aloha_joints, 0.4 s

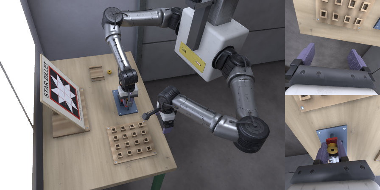R joints 98 16 -115 103 93 -66 9, 466 -14 84, 0 0 -100, 97 -25 0, 27. L joints 96 55 -100 127 90 -84 57, 411 226 158, 0 0 -100, -25 -97 0, 94. Torso joints 330. Camera 862 683 1034, -38 -55 -75, -86 51 7
[1.669, 0.962, -1.745, 2.215, 1.563, -1.460, 0.993, 1.00, 1.711, 0.273, -2.006, 1.791, 1.620, -1.157, 0.158, 0.29, 0.330]

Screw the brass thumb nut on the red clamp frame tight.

[1.671, 0.963, -1.744, 2.215, 1.567, -1.462, 0.992, 1.00, 1.727, 0.264, -2.026, 1.789, 1.638, -1.139, 1.153, 0.23, 0.329]
